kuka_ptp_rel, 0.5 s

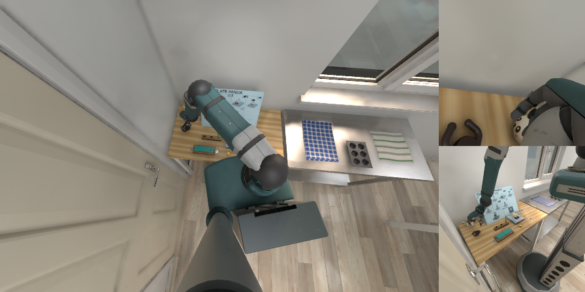R joints -29 79 81 -18 -2, 590 306 82, 3 -1 -100, 86 50 2, 49, tips 15 3 124, 15 90 125, 6 44 74. Torso joints 961. Base. Camera -5 164 1027, 36 -6 -93, -17 -98 0

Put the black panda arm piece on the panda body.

PTP_REL {A1 -0.22, A2 0.59, A3 -1.03, A4 0.81, A5 -0.27}
GRIP(48.6)
